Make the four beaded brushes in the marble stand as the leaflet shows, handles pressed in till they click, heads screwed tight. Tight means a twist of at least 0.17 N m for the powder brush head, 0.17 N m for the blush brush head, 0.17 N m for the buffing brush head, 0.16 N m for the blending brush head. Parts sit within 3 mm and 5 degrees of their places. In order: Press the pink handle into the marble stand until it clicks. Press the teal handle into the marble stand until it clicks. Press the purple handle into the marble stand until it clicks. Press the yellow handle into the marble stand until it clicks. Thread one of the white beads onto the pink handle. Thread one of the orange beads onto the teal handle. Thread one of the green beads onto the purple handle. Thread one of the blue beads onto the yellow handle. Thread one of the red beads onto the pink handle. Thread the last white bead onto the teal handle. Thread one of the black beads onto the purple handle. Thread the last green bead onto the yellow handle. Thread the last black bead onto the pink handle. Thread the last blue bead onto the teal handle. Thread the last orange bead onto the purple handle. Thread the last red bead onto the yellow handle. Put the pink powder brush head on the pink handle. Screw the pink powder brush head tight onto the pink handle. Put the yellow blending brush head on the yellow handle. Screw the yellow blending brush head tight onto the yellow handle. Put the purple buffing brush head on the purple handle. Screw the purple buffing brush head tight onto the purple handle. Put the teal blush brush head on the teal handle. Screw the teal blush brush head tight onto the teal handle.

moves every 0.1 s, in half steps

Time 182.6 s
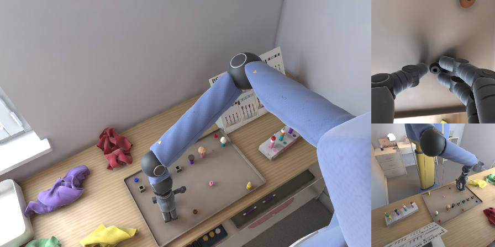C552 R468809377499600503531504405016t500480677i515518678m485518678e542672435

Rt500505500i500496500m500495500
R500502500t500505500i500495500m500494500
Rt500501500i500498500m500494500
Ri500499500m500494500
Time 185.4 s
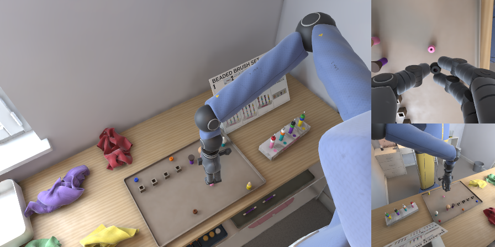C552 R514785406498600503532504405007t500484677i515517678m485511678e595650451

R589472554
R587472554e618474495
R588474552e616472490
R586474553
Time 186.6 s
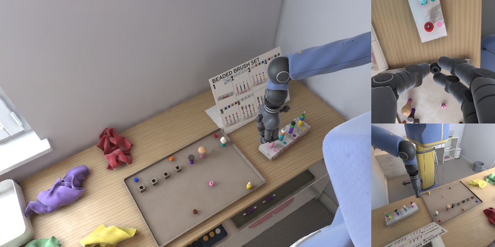C552 R573769443498600503531503405007t500484677i515517678m485511678e670639434

R579478547e574498454
R560492536e552504467
R538506523e529508481
R515506510e508502493
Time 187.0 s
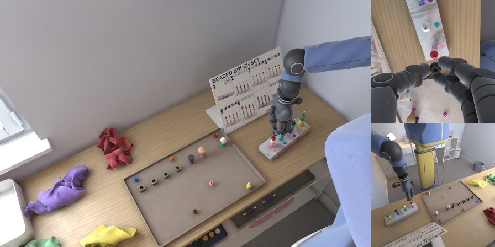C552 R584768450498600503531503405007t500484677i515517678m485511678e682640427

hold
R499498497503500499500
hold
hold
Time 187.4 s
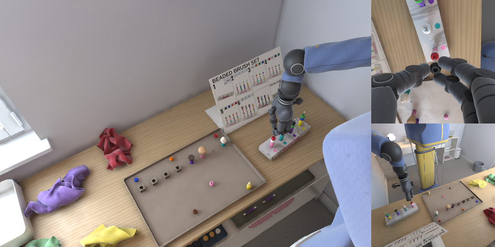C552 R585768451499600504531504405007t500484677i515517678m485511678e682639426

R499512497
R498528499
R500528500
R500518500
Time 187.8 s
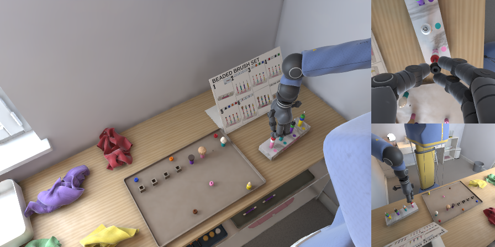C552 R585774451499600503531504405007t500484677i515517678m485511678e681640428

R499512497
R500510496
R500516496
R499524497
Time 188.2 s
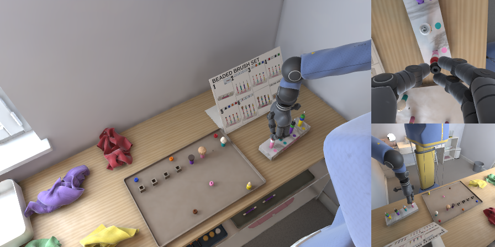C552 R585778451499600504531504405007t500484677i515517678m485511678e680641428

R499524497
R499518497
R500508496
hold
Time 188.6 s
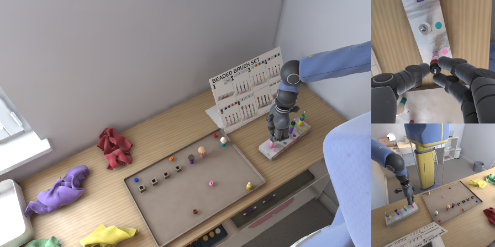C552 R585781451499600504531504405007t500484677i515517678m485511678e678643429

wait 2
Rt500502499i500498499m500499500
Rt500499500i500500501m500500501
Rt500499500i500502500m500502500
Rt500497500i500503500m500503500
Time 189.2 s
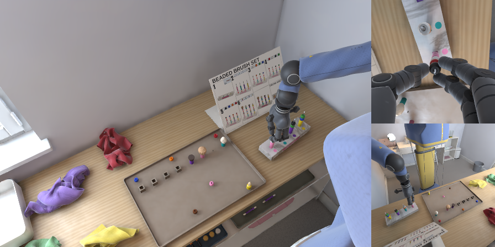C552 R584781451499600504531504405010t500482677i515518678m485511678e678643429

Rt500496500i500504500m500505500
Rt500494500i500506500m500510500
Rt500496500i500504500
Ri500501500
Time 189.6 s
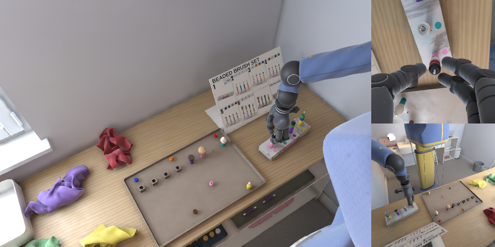C552 R585782451499600504531504405022t500477677i515523678m485520678e678643429

Ri500498500
Ri500498500
R499480497t500499500i500501500m500502500
R499448497i500501500
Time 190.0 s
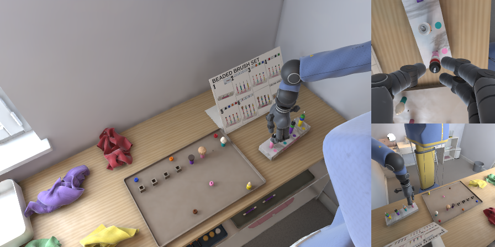C552 R585779451499600504531504405024t500476677i515522678m485522678e679642429

R479440492500504500500
R443458484500508500500e457484528
R413486478498512499500e417484551
R396504476498514499500
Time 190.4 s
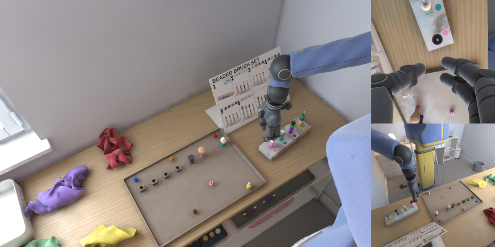C552 R571772448499600503525504403025t500476677i515523678m485523678e671639434

R391512473498516499500
R391512472500516500500
R395512469500516500500
R394510471499516502500
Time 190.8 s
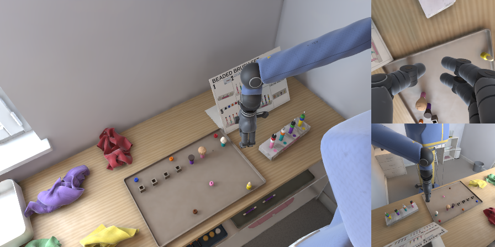C552 R547776442500600503513503401025t500476677i515523678m485523678e647641444

R391512472499514502500
R391514472499514502500
R391514472500516500500e385506522
R391512472500516500500e383502517
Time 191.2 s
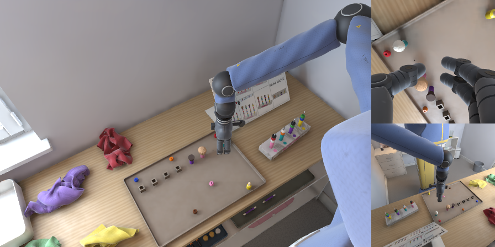C552 R523779437500600503501503400025t500476677i515523678m485523678e621643450

R391512472499516502500
R394514471499516502500
R393512473499514502500
R391512472500516500500e393520495
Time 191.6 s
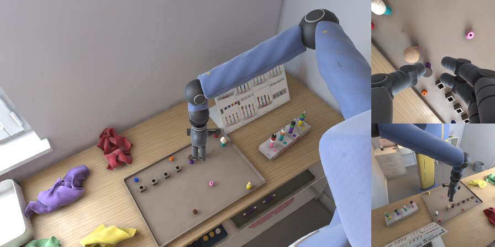C552 R500783432500600501489501401025t500476677i515523678m485523678e596647451

R393514473500516500500e392520490
R391512472500514500500e396522485
R393512473501514503500e400526481
R393512473501516503500
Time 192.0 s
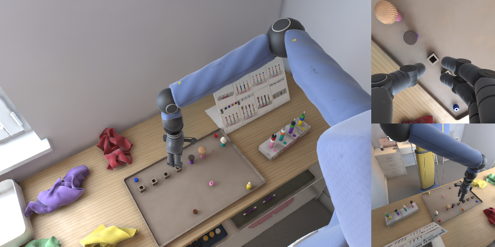C552 R476787426500600501477501403025t500476677i515523678m485523678e572652448

R393514473499516502500
R393514473500516500500
R391512472502516501500e403526462
R390512471501514503500e403526457
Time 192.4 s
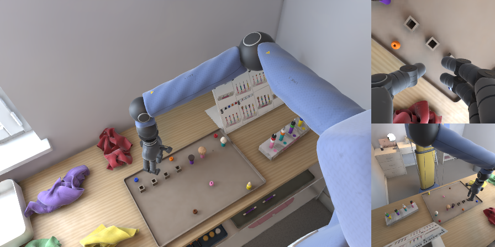C552 R455790421501600500467500406025t500476677i515523678m485523678e550658441

R393512473501514503500e405524454
R400514473502516501500
R416516477502512501500
R443522485502508501500
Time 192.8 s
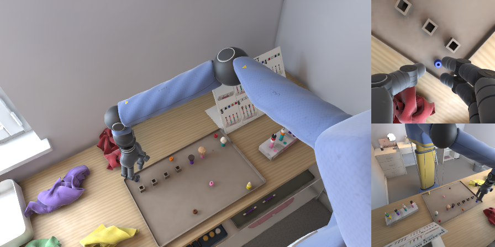C552 R432794416501600500456500410025t500476677i515523678m485523678e531663430

R469520491
R489510495501502503500
hold
hold
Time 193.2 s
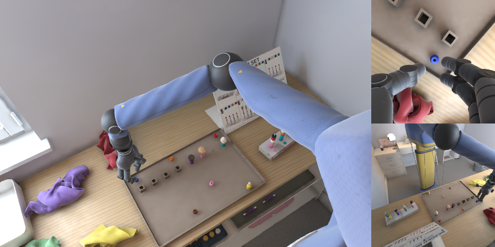C552 R429797415500600500455500411025t500476677i515523678m485523678e527665428

hold
R499516497503500499500m500499500
R499534497504500497500
R502542496505500498500
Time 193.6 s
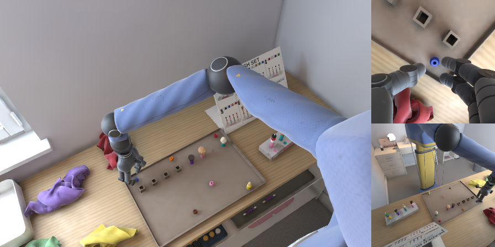C552 R429802415501600502455502411024t500476677i515523678m485522678e525668426

R501538498
R502536496503500499500
R501528498
R501514498
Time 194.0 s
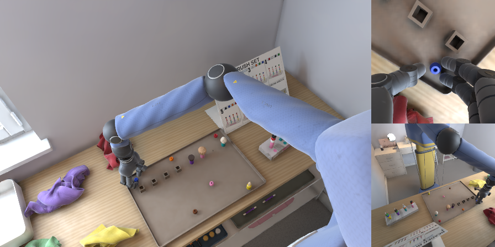C552 R429809415502600503455504411024t500476677i515522678m485522678e524673423

hold
hold
Rt500505500i500497501m500497501
Rt500506500i500496501m500496501
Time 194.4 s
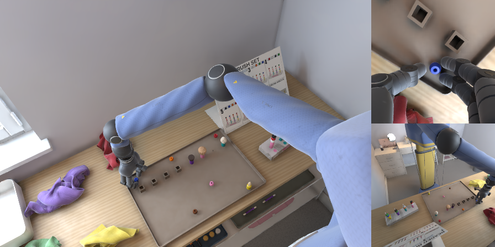C552 R429809415501600503455503411020t500478677i515521678m485521678e524673423

R501502498t500506499i500496500m500495500
Rt500506500i500495500m500494500
Rt500505500i500495500m500494500
Rt500505500i500495500m500495500
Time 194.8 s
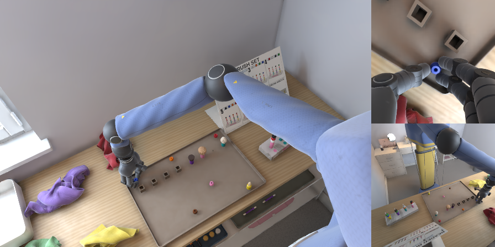C552 R429809415501600503455503411009t500484677i515518678m485514678e524673423

Rt500499500i500501500m500495500
Rm500495500
Rt500503499i500498500m500499500
Rt500507498i500496499m500499499
